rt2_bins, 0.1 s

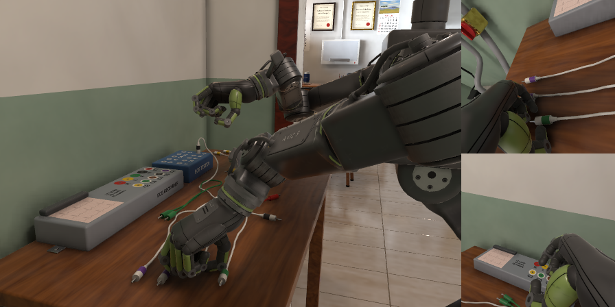R 457 88 200, 27 58 -77, 93 6 37, 12, tips 17 28 106, 17 67 107, 6 43 75, -10 40 66, -22 39 60. L 362 377 -2, 4 -6 -100, -84 -55 0, 13, tips 18 -27 106, 18 -67 107, 6 -44 74, -10 -41 66, -22 -39 60. Base. Camera 133 888 333, 31 -92 -23, -95 -32 1

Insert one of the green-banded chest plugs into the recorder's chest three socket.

0 128 128 128 128 128 128 221 128 128 128 128 128 128 128 128 128 128 128 128 128 128 128 128 128 128 128 128 128 219 128 128 128 128 128 128 128 128 128 128 128 128 128 128 128 128 128 128
